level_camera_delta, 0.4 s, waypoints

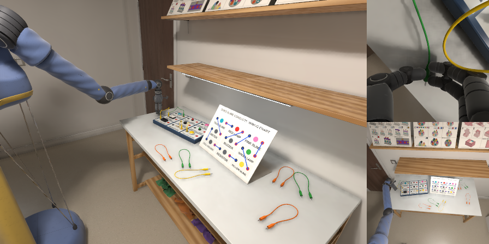R -205 672 1627, 2 100 0, -4 0 -100, 3, tips 0 -15 158, 15 10 160, -15 11 160. Base. Camera 691, 1 42 91, 100 -1 0

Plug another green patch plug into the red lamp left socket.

R536420472503500475497t500505499i500497498m500496498 B500500500
